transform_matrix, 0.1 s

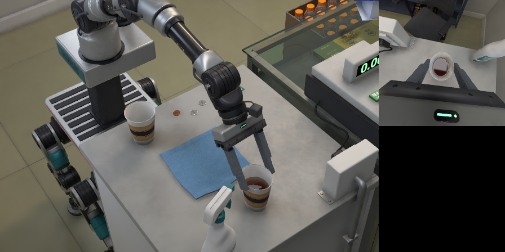R 810 40 1013, 50 3 -87, 5 -100 0, 77. Camera 1554 -587 2189, -60 36 -71, 56 83 -5
matrix: 0.866 0.054 0.497 0.810 0.047 -0.999 0.027 0.040 0.497 0.000 -0.867 1.013; gripper: 0.077

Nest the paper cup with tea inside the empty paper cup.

matrix: 0.865 0.054 0.499 0.802 0.047 -0.999 0.026 0.038 0.500 0.001 -0.866 1.042; gripper: 0.074
